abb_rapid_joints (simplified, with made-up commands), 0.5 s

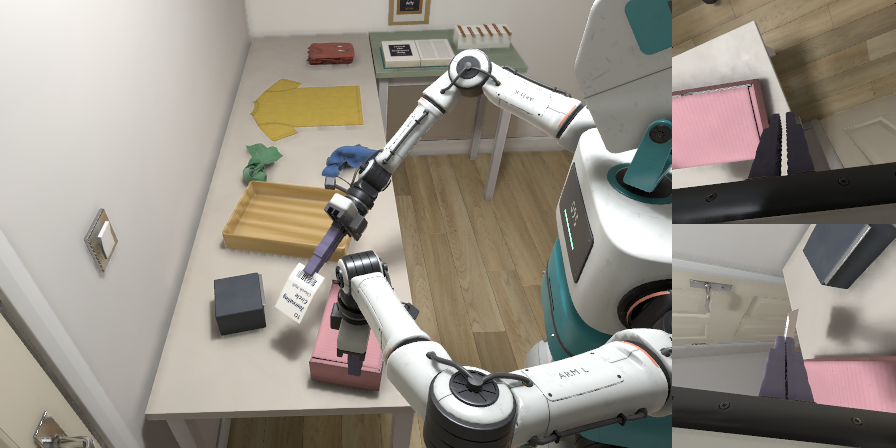R joints 107 28 -146 86 60 24 133, 613 -49 186, 42 78 -47, -22 -41 -88, 0. L joints 101 34 -109 98 -84 75 -118, 480 150 158, 4 0 -100, 0 100 0, 7. Torso joints 397. Base. Camera 380 675 988, 17 -73 -66, -98 -20 -3
T_ROB_R: MoveAbsJ [107.4,28.2,-145.9,85.8,59.5,23.9,132.8], v10, fine, tool0;
T_ROB_R: g_MoveTo 0.0;
T_ROB_L: MoveAbsJ [101.3,33.8,-109.3,97.9,-84.1,75.0,-118.2], v10, fine, tool0;
T_ROB_L: g_MoveTo 7.1;
Set_torso [396.5];
Set_base [0.0,0.0,0.0];

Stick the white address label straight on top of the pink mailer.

T_ROB_R: MoveAbsJ [104.0,31.2,-144.8,83.7,35.8,39.7,140.1], v150, fine, tool0;
T_ROB_L: MoveAbsJ [101.1,33.7,-109.4,97.9,-84.3,74.8,-118.2], v10, fine, tool0;
T_ROB_L: g_MoveTo 8.5;
Set_torso [397.9];
Set_base [0.1,0.0,0.0];
